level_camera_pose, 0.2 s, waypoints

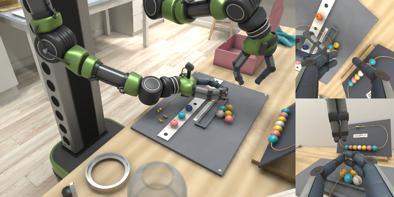R 241 438 648, 96 0 -29, -29 0 -96, 0, tips 0 -8 145, 12 7 147, -12 6 147. L 315 389 639, 0 100 0, 99 0 -13, 34, tips 0 26 145, 12 -25 147, -12 -25 147. Base. Camera 523, 0 59 81, 100 0 0
R560609412596500471471500404000t500500500i500500500m500500500 L579597410500600500599500487034t500500500i500500500m500500500 B500500500

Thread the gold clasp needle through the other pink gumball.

R557595410595500469469500405000t500508497i500494498m500493497 L583596411500600500598500483034
